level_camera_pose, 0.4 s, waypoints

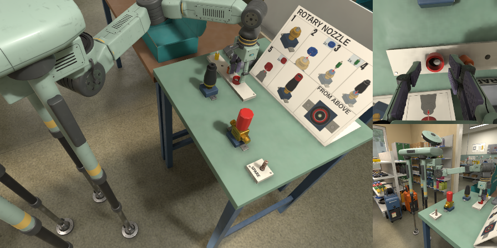R 229 637 746, 0 100 1, -37 0 93, 49. Base. Camera 1543, 3 79 61, 100 -4 0
R557659436500600501463500593049 B500500500

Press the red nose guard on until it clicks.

R557664436500600500463500593022
